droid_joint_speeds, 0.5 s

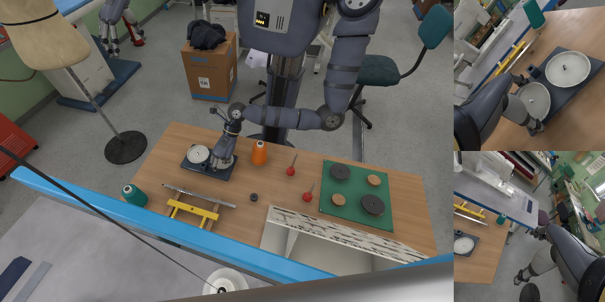R joints 7 121 1 131 92 -49 48, 431 -332 444, 0 0 -100, 100 0 0, 96, tips 15 -12 123, 21 106 124, 4 106 125, -13 107 122, -28 104 102. L joints 23 13 -67 96 -6 -78 68, 432 -22 33, -3 -1 -100, -100 4 3, 90, tips 15 9 124, 24 -97 125, 6 -93 125, -10 -43 56, -22 -42 51. Torso joints 799. Base. Camera 804 303 758, -47 -37 -80, -55 83 -6

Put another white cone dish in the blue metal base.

[0.00, 0.00, 0.00, 0.00, 0.00, 0.00, 0.00, 0.00, 0.000, 0.000, 0.000, 0.000, 0.000, 0.000, 0.000, 0.000, 0.000, 0.000, 0.000, 0.000, 0.000, 0.000, 0.000, 0.00, 0.00, 0.00, 0.00, 0.01, -0.02, -0.01, 0.00, 0.000, 0.011, -0.003, 0.000, -0.014, -0.002, 0.001, -0.032, -0.002, 0.000, 0.003, 0.011, -0.002, 0.003, 0.005, 0.000, 0.000, 0.000, 0.000]
